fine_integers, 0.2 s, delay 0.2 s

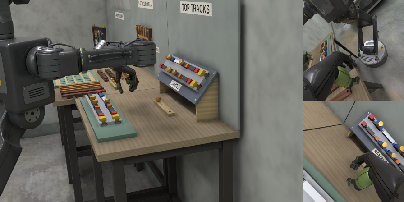R 487 -141 82, 0 0 -100, 93 -37 0, 33, tips 15 22 124, 24 70 125, 6 70 125, -10 40 66, -21 39 60. L 403 321 65, 0 0 -100, 66 75 0, 30, tips 15 -24 124, 24 -69 125, 6 -70 125, -10 -40 66, -21 -39 60. Base. Camera -781 -1276 516, 75 59 -28, 60 -80 -6
48729,-14088,8186,-25922,-17663,13,3295,1529,2242,12417,2404,7031,12539,634,7042,12520,-1010,3990,6593,-2113,3913,5983,40333,32127,6544,-11060,-29391,1,3047,1520,-2401,12427,2395,-6911,12524,596,-6985,12545,-980,-4004,6609,-2112,-3873,5979,0,0,0

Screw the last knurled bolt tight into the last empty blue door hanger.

51650,-17243,8116,-28416,-13401,67,3284,1544,2232,12416,2403,7025,12541,636,7055,12531,-1016,3988,6590,-2163,3923,5940,40310,32150,6538,-11057,-29389,5,3047,1532,-2392,12429,2392,-6895,12521,593,-6978,12542,-984,-4002,6596,-2085,-3867,5985,3,1,-4
